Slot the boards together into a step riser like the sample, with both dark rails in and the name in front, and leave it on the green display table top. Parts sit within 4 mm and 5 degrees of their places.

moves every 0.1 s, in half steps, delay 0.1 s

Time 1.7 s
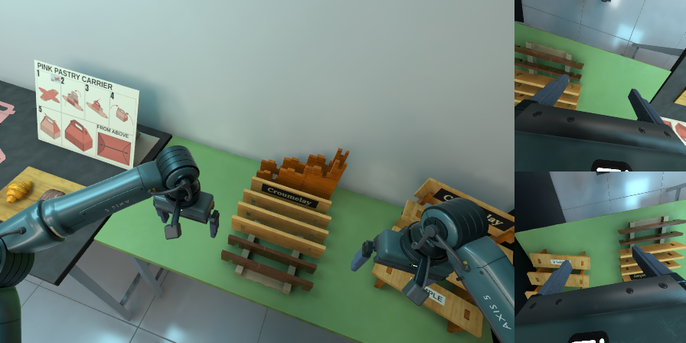C551 R577639296500600499403500526110e598596225 L475655326500600500404500526110e412611287

hold
R500496500 L500496500
R500486500e500486500 L500486500e500486500
R500472500e500470500 L500472500e500470500
R500460500e500460500 L500460500e500460500
R500450500e498456501 L500452500e502456501
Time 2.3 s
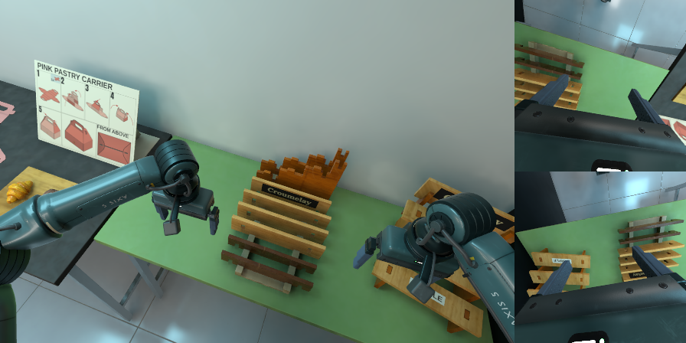C551 R577634296500600499403500526110e598593225 L475650326500600499404500526110e412608287

R500448500e498456501 L500448500e502454499
R500454500e498458499 L500454500e500458500
R500460500e500460500 L500458500e500460500
R500460500e500460500 L500460500e500460500
R500464500e502462501 L500464500e500460500
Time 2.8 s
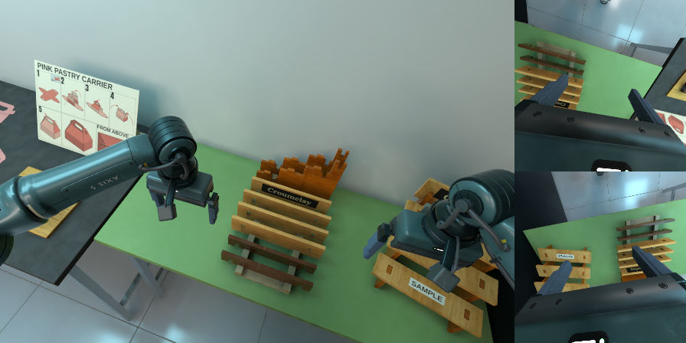C551 R577622296500600499403500526110e598581225 L475637326500600499404500526110e412597287

R500460500e500460500 L500462500e500460500
R500462500e500460500 L500460500e500460500
R500460500e500460500 L500460500e500460500
R500460500e500460500 L500460500e500460500
R500462500e500460500 L500462500e500460500
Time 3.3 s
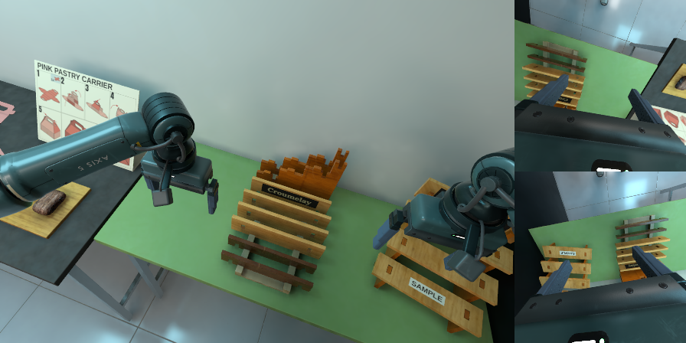C551 R577610296500600499403500526110e598568225 L475625326500600499404500526110e412583287

R500466500e502462499 L500466500e498462501
R500476500e504466499 L500476500e498468501
R500490500e502480499 L500488500
hold
hold
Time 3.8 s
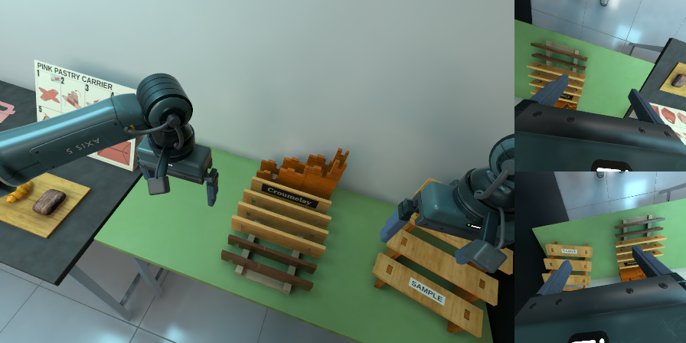C551 R577605296500600499403500526110e598562225 L475620326500600500404500526110e412577287

hold
hold
R500498500
B504503503
B513508509
B523515517
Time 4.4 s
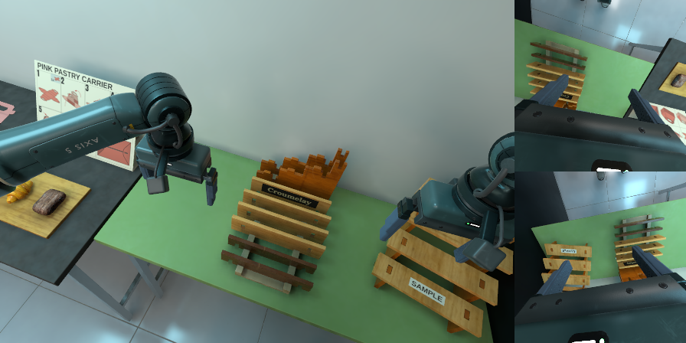C551 R576604297500600500403500525110e598562226 L474620327500600500403500526110e412577287

B533521524
B540527530
B546531534
B551535538
B554536540
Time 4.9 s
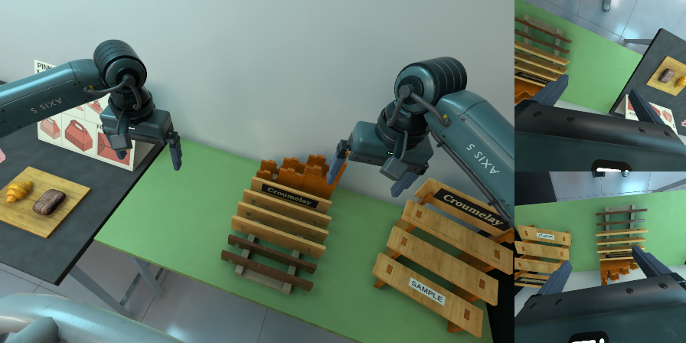C551 R556604329500600499401500515110e587562257 L451620348500600500401500515110e396577300

B554537540
B552536539
B550534537
B545531534
B539526530
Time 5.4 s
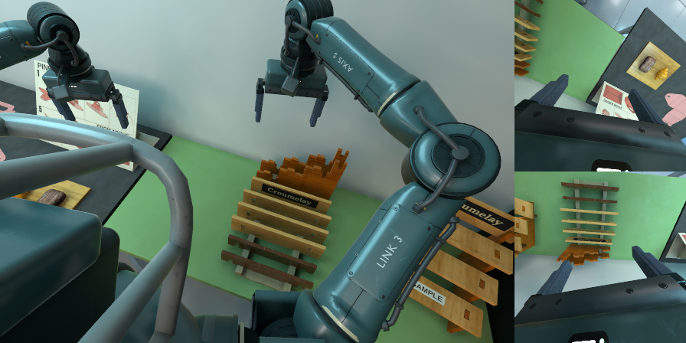C551 R523605370500600499400500500110e564562304 L416620374500600499400500501110e368577318

B531521524
B523515517
B513509510
hold
hold
